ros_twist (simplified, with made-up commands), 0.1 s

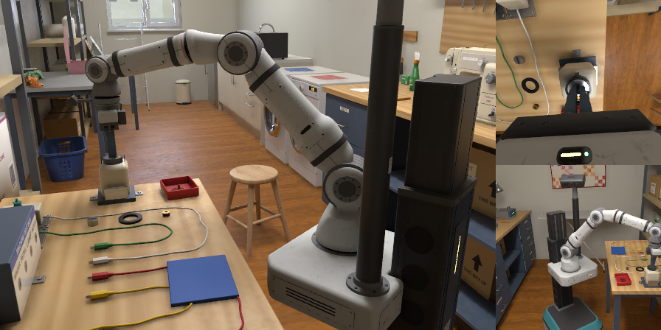R 626 279 130, -1 0 -100, 83 -55 -1, 4. Base. Camera -424 946 474, 62 -73 -31, -76 -64 -1

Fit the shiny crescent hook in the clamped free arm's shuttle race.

twist: {linear: {x: 0.000, y: 0.000, z: 0.000}, angular: {x: 0.00, y: 0.00, z: 0.00}}
gripper: {position: 0.018}
cmd_vel: {linear: {x: 0.000, y: 0.000}, angular: {z: 0.00}}
